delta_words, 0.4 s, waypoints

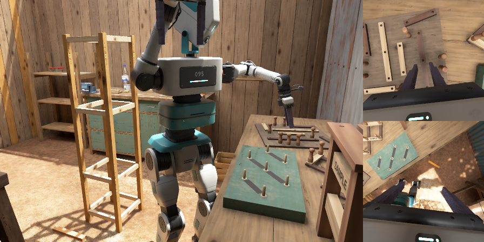R 1 -29 833, 0 100 0, -87 0 -50, 128. L 615 410 1370, 25 97 -3, -13 0 -99, 39. Base. Camera 515, 0 27 96, 100 1 0

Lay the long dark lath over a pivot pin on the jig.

R right 0 L right 18 down 78 ccw 1 B500500500
